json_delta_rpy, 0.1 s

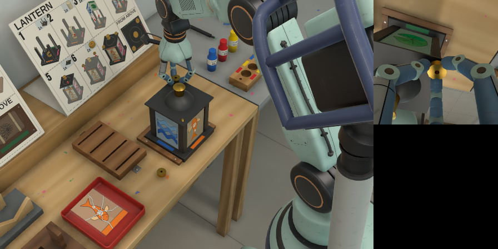R 419 -293 168, 0 0 -100, -52 -85 0, 20, tips 0 -17 146, 18 7 146, -14 10 145. Base. Camera 59 656 1099, 22 -63 -74, -94 -33 0

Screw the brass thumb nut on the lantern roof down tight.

{"arm": {"grip": 0.03, "thumb": {"thumb_x": 0.0, "thumb_y": -4.0, "thumb_z": 2.5}, "index": {"index_x": 5.9, "index_y": 1.8, "index_z": 4.0}, "middle": {"middle_x": -3.1, "middle_y": 3.1, "middle_z": 3.1}}}
